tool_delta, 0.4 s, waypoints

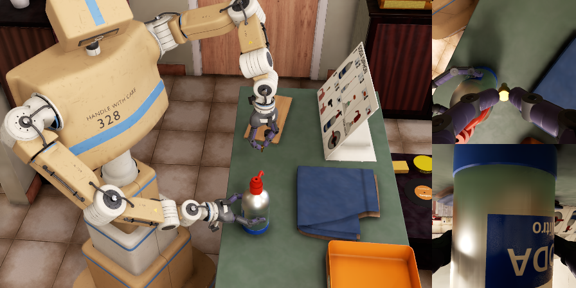R 82 1245 1013, 88 34 33, -35 0 94, 79, tips 0 -49 145, 0 46 146. L 107 1065 1122, -1 100 0, 89 1 46, 8, tips 0 12 146, 0 -12 146. Base. Camera 1326, -2 69 73, 100 4 0

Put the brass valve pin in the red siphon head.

R500500500500500500485t500542490i500443479 L427443492500499500492t500493497i500513495 B500500500
